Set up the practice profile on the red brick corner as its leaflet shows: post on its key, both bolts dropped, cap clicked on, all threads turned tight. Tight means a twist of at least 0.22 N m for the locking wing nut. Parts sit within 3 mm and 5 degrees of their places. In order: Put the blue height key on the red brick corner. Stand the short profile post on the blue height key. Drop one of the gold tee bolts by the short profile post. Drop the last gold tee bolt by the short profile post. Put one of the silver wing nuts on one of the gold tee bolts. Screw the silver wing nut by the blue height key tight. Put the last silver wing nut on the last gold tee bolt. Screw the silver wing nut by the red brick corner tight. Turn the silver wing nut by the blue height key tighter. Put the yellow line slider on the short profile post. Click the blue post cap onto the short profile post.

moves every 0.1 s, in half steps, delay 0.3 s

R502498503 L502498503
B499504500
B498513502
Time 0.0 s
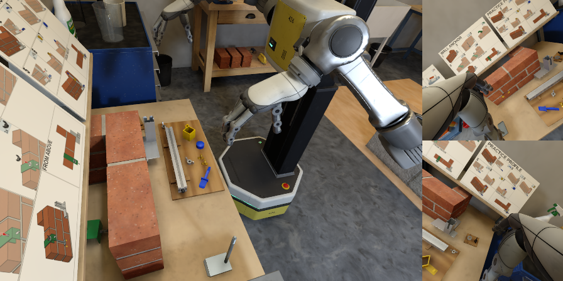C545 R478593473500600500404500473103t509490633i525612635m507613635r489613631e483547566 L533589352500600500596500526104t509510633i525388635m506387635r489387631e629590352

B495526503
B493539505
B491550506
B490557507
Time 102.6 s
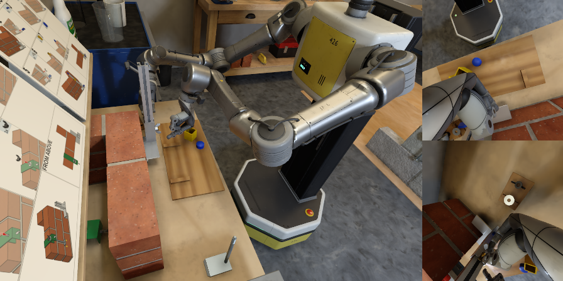C545 R454650437530502405480598496006t516533634i517563636m507548568r489547560e527638522 L479653411432556453455417467000t523452587i519449634m506453581r489457571e552605361

R502496496t500512497
Rt500512497
Rt500512497
R503496495498500504500t500512497
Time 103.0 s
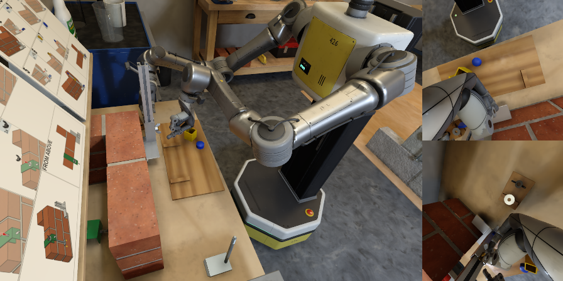C545 R454650437530502405480598496006t516533635i517563636m507548568r489547560e529641515 L479653410432556453455417467000t523452587i519449634m506453581r489457571e552605361

R504496489494502512500t500512496
R504498489493504513500t500512496
Rt500512497i502488496
R503496495t500512497
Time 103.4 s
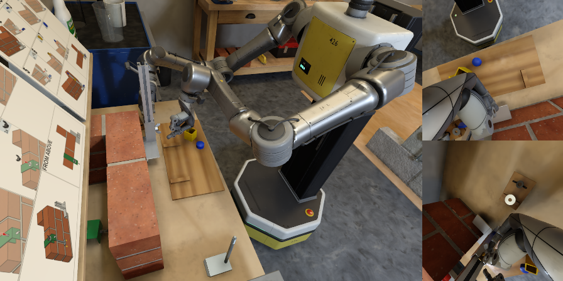C545 R454650436530501404476597494006t516533634i517563636m507548568r489547560e530642515 L479653410432556453455417467000t523452587i519449634m506453581r489457571e552605361

R504496492t500512497
R505498491t500512497
R505498491t500512497
R505498491t500512497
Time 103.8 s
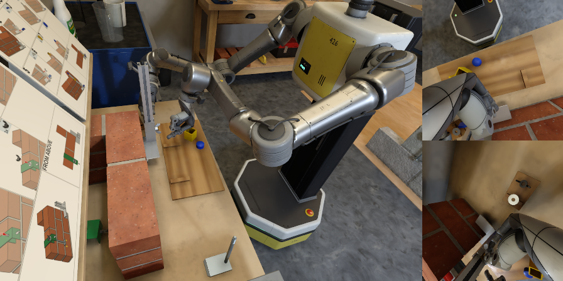C545 R454650435528500404473596492006t516533634i517563636m507548568r489547560e531643515 L479653410432556453455417467000t523452587i519449634m506453581r489457571e552605361

Rt500512497
R503496498501500502500t500512497
Rt500512497
Rt500512497
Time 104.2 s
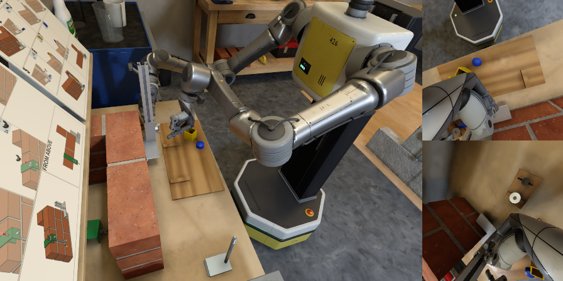C545 R455650433528500404473596492006t516533634i517563636m507548568r489547560e531643514 L479653410432556453455417467000t523452587i519449634m506453581r489457571e552605361

Rt500512497
Rt500512497
Rt500512497
Rt500512496
R501496502t500512496
Rt500512497
Rt499512497
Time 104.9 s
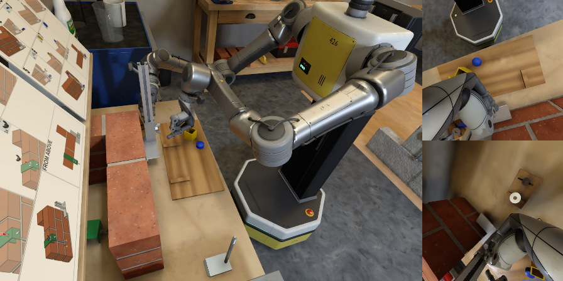C545 R455650433528501404473596493006t516533635i517563636m507548568r489547560e531643514 L479653410432556453455417467000t523452587i519449634m506453581r489457571e552605361

Rt499512497
R503498498t499512497
R503498495t499512497
R504498492t499512497
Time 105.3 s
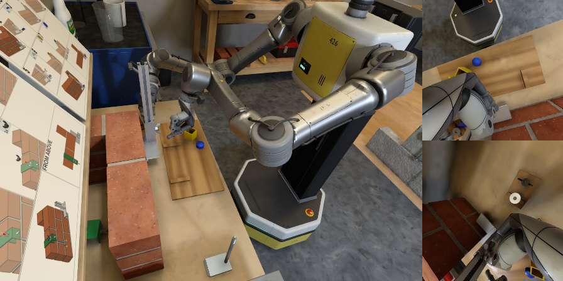C545 R455650434528501404473596493006t516533634i517563636m507548568r489547560e531643514 L479653410432556453455417467000t523452587i519449634m506453581r489457571e552605361

R505498491t499512497
R505498491t499512497
R505498493t499512497
Rt499512496
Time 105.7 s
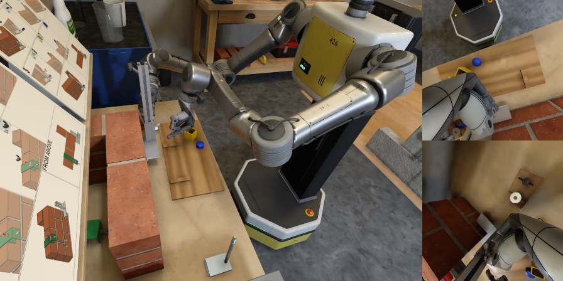C545 R455650433528501404473596493006t516533634i517563636m507548568r489547560e531643513 L479653410432556453455417467000t523452587i519449634m506453581r489457571e552605361

Rt499512496
Rt499512497
Rt500509498i502491497
Rt500504499i501496499
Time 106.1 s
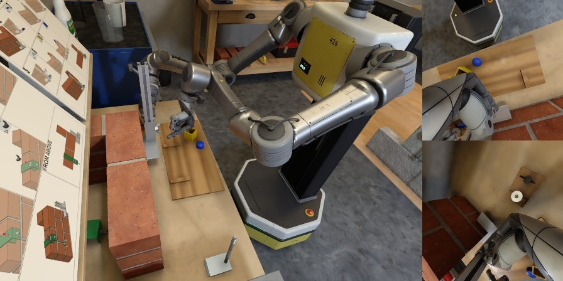C545 R455650432528501404473596493006t516533634i517563636m507548568r489547560e532643513 L479653411432556453455417467000t523452587i519449634m506453581r489457571e552605361

Rt500500499i500501500
Rt500499500
Ri499501500
Rt500499500
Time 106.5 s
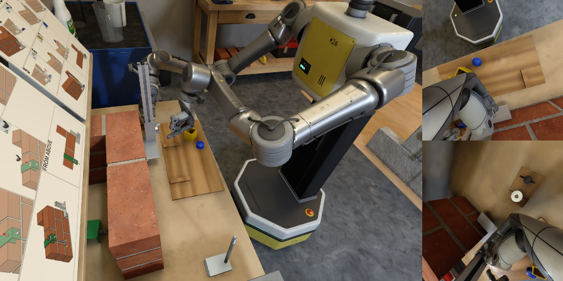C545 R455650432528501404473596493007t516532634i518563636m507548568r489547560e532643513 L479653411432556453455417467000t523452587i519449634m506453581r489457571e552605361

Rt500498500i500502500
Rt499495500i499508499m500500502r500499503
Rt499495500i499511499m500499505r500498506
Rt499497500i499508500r500497507
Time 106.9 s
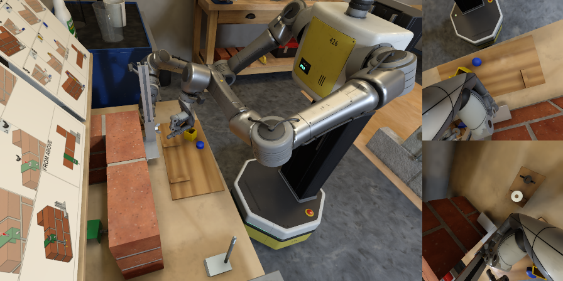C545 R455650432528501404473596493009t515531634i517565636m507548568r489547560e532643513 L479653410432556453455417467000t523452587i519449634m506453581r489457571e552605361

Rt500501500i500502500m499499507r500498506
Rr500499504
Rt500501500m500500505r500500503
Ri500499500
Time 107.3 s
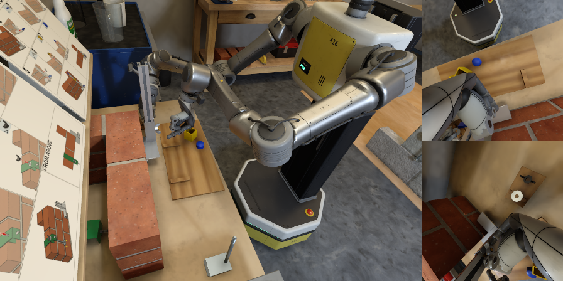C545 R455650432528501404473596493019t515526634i516575635m507547573r489544567e532643513 L479653410432556453455417467000t523452587i519449634m506453581r489457571e552605361

R501496502m500500502
R496496521501502502500m500500502
R491494540504504505500
R492484539515512513500m500501501
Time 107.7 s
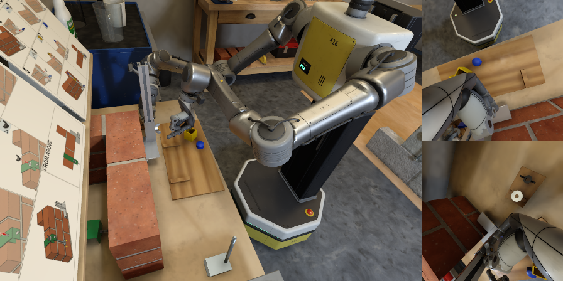C545 R455650432528501404473596493016t515528634i516574635m507547579r489543571e532643513 L479653410432556453455417467000t523452587i519449634m506453581r489457571e552605361

R499472518530520525500
R505462503539526530500
R508460497537526532500
R505474496524518522500
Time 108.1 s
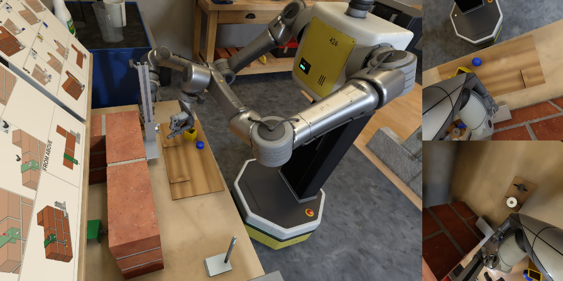C545 R453649438522509403466594501017t515528634i516574635m507547580r489543571e533644518 L479653411432556453455417467000t523452587i519449634m506453581r489457571e552605361

R503488498
hold
hold
hold
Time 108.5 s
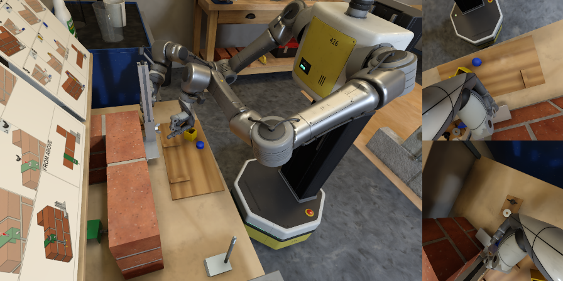C545 R453644438504532406452584527017t515528634i516574635m507547580r489543571e534645519 L479653410432556453455417467000t523452587i519449634m506453581r489457571e552605361

Rt501508500i500505501m499500503r500500501
Rt505529496i500534498m498507529r500497514
Rt510553485i507564483m496550554r497522549
Rt513564470i509562475m497606531r493577553
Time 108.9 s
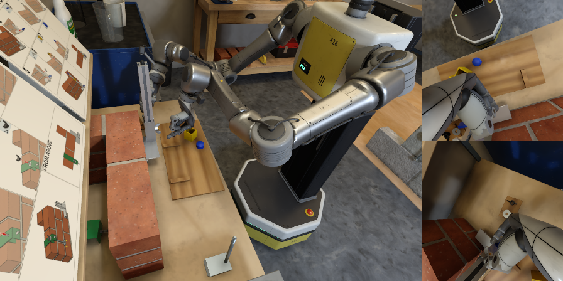C545 R453644438504532405452584526016t515529634i516576636m507547581r489543571e534645519 L479653410432556453455417467000t523452587i519449634m506453581r489457571e552605361

Rt510546473i509539476m499605495r492609516
Rt506525480i507517486m503561475
Rt502508492i504508492r499534481
Rt500500499i499496504m501497502r500506495
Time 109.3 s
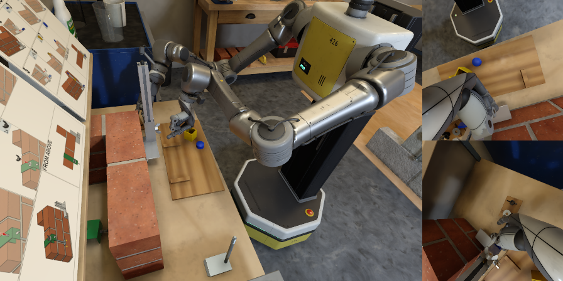C545 R453644438504532405452584526030t527589616i524642617m502629634r484594631e534645519 L479653410432556453455417467000t523452587i519449634m506453581r489457571e552605361

Rt498488502i491464526m499463521r501479513
Rt495471497i489428531m500409511r504429516
Rt493451486i494414517m502400471r507401480
Rt495458483i500437502m503434450r507425445
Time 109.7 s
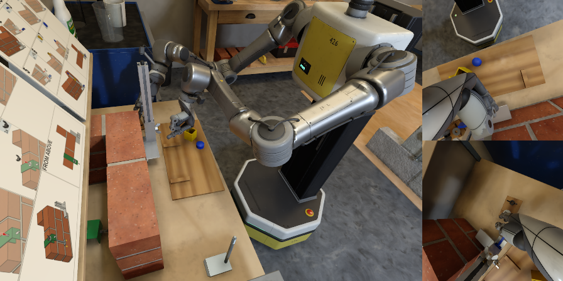C545 R453644438504532405452584526028t530601603i524641618m504650623r481645616e534645519 L479653410432556453455417467000t523452587i519449634m506453581r489457571e552605361

Rt498479482i503468496m502478464r504469453
Rt500497490
Rt500497498i500497499m500498493r500499493
R503498498i500497499r500500495
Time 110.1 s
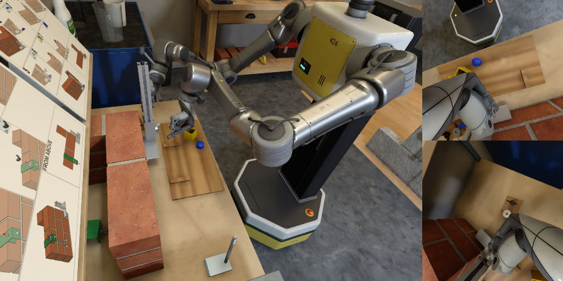C545 R453644438504532405452584526000t523550589i518555636m506549588r489544578e534645519 L479653410432556453455417467000t523452587i519449634m506453581r489457571e552605361

R507500489i500497499m500500496
R511500479
R513500472
R509500470
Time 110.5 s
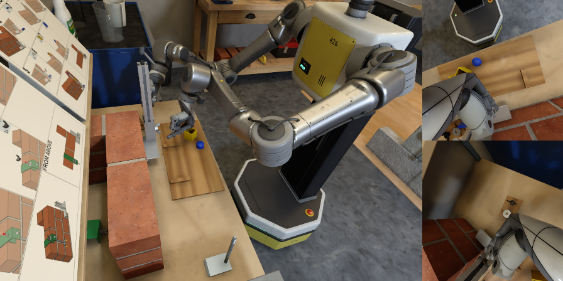C545 R453644438504532405452584526000t522548587i519551634m506547581r489543572e534645518 L479653410432556453455417467000t523452587i519449634m506453581r489457571e552605361

R494510477501502502500
R480522485
R482534494
R496540498500500500500
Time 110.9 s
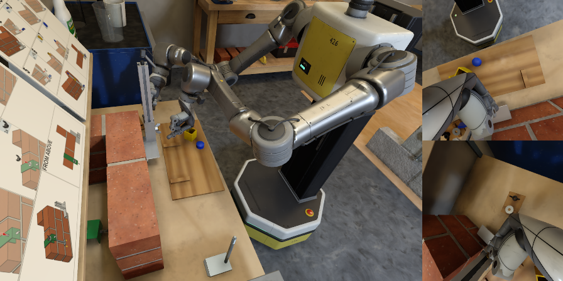C545 R455644433504532405452584526000t522548587i519551634m506547580r490543572e534646516 L479653410432556453455417467000t523452587i519449634m506453581r489457571e552605361

R517540505i500500501
R532532508
R541514511i499504501
R547494511i499504501
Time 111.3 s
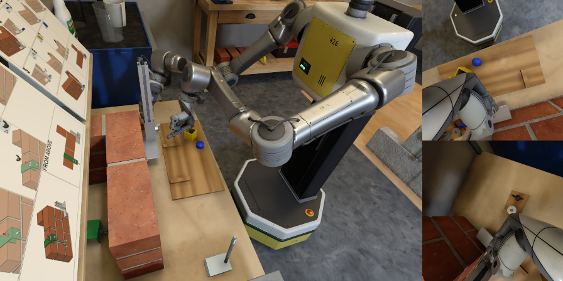C545 R453652432504532405452584527000t522547587i519547633m506547580r490543572e536647514 L479653410432556453455417467000t523452587i519449634m506453581r489457571e552605361

R539474510i499504501
R526460507i499504501
R504452499i499505502
R487454493
